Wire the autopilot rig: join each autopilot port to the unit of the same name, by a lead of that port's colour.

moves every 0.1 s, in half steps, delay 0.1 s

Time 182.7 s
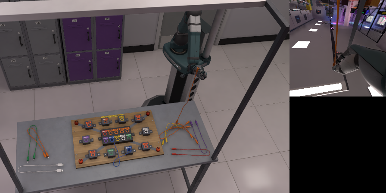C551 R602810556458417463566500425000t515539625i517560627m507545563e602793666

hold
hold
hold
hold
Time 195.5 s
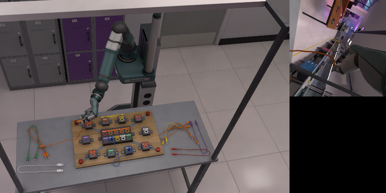C551 R444876502423533446554490417000t514539625i515559626m506545563e487802619

R537522503518504464500t502511497i502489497
R536522502517506466500t502512496i502488496
R537522501517506466500t502511496i502489496
R537524501517508466500t501508497i501491497
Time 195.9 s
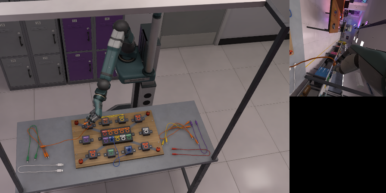C551 R452882504433558454549488414000t514539625i516560626m506545563e490800621

R534524501517510466500m500500501
R532528505516514465500
R531528507513516466500m500500502
R532530509510518467500
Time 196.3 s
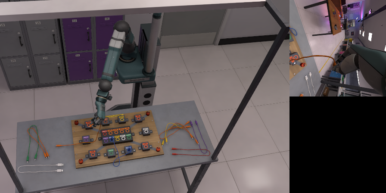C551 R459888505446578467538488408000t514538625i515560626m506545564e491801620

R529528510508520467500
R527530513506520466500
R524530514505522468500
R522532518502524469500
